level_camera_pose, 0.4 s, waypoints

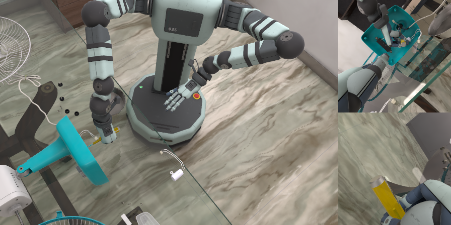R -135 1076 512, -32 91 27, 52 41 -75, 0, tips 14 36 103, 14 43 104, 5 38 52, -9 36 47. L 148 1032 659, -21 96 -20, 69 29 66, 24, tips 47 -87 62, 23 -122 80, 4 -126 89, -15 -121 82. Camera 1133, 9 86 51, 99 -11 0
R466769378468591527552541425000t500500500i500500500m500500500r500500500 L537758415479596480569529566024t500500500i500500500m500500500r500500500

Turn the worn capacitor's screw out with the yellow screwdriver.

R467769377487599503555510417000t502526486i506473483 Lt500500501m500497496
